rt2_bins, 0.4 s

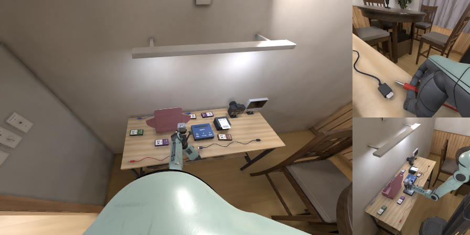R 457 -259 -3, 16 -44 -88, -94 -34 -1, 2, tips 22 40 128, 24 69 130, 8 52 82, -14 49 73. Base. Camera 105 -14 947, 63 -12 -77, -19 -98 0

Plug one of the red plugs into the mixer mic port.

0 127 126 143 129 128 135 254 129 129 127 128 127 127 128 128 125 128 129 125 128 128 128
